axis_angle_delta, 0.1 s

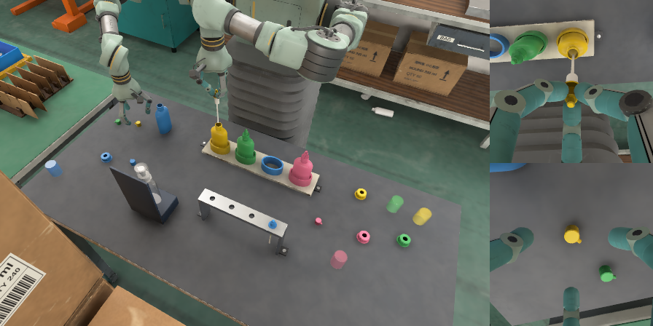R 407 -407 60, 0 0 -100, 66 -75 0, 77, tips 0 -47 147, 40 23 147, -41 23 147. L 383 -60 268, 0 0 -100, 43 -90 0, 7, tips 0 12 146, 11 -5 146, -10 -5 146. Base. Camera 1011 325 861, -56 -26 -79, -43 90 1

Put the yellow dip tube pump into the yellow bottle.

right position: 0.0 0.0 0.0; thumb: 0.0 0.0 0.0; index: 0.0 0.0 0.0; middle: 0.0 0.0 0.0
left position: 0.0 0.1 -2.7; gripper: 0.0; thumb: 0.0 -0.7 -0.3; index: -0.8 0.6 -0.5; middle: 0.8 0.5 -0.5
base: 0.0 0.0 0.0
